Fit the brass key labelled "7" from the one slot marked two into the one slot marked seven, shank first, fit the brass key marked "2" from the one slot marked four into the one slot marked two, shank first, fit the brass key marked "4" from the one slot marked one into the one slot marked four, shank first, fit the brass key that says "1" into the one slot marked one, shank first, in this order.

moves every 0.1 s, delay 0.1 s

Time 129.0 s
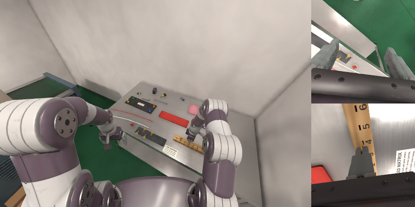C544 R565707358500600500451500413001e559585330 L443649324500600500400500498094e448539279

hold
hold
R499500499
R499502499
R499504499
R499505499
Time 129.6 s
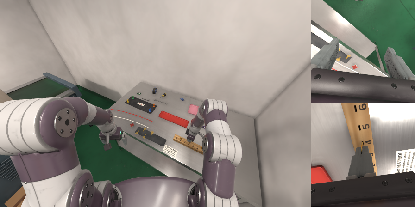C544 R565708358500600500451500413001e559586330 L443649324500600500400500498094e448539279

R499505499
R500504499
R500504499
R500505499
R500505499
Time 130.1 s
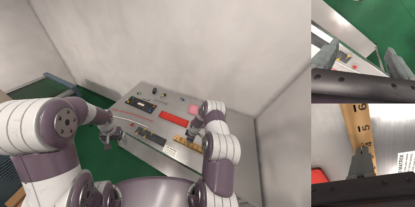C544 R565711358500600500451500413001e559589331 L443649324500600500400500498094e448539279

R500505499
R500505500
R500503500
hold
hold
R500500499500500500523
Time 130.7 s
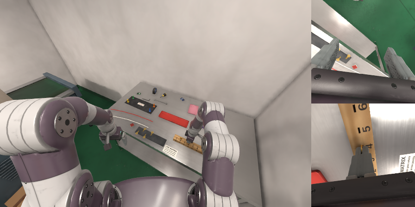C544 R565713358500600500451500413001e559591332 L443649324500600500400500498094e448539279

hold
hold
hold
R499497499
R499489499
